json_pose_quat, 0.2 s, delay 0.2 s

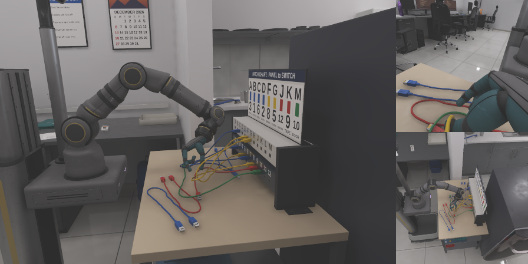R 437 -143 89, 7 -63 -77, -99 -11 0, 14, tips 13 21 105, 13 58 106, 5 36 62. Base. Camera 352 -933 394, 12 97 -23, 99 -13 -3
{"arm": {"position": [0.437, -0.143, 0.089], "rotation": [0.225, 0.701, -0.628, 0.253], "gripper": 0.014, "thumb": [0.013, 0.021, 0.105], "index": [0.013, 0.058, 0.106], "middle": [0.005, 0.036, 0.062]}, "base": [0.000, 0.000, 0.000]}

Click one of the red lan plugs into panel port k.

{"arm": {"position": [0.437, -0.143, 0.088], "rotation": [0.225, 0.701, -0.628, 0.252], "gripper": 0.012, "thumb": [0.013, 0.022, 0.105], "middle": [0.005, 0.037, 0.062]}}
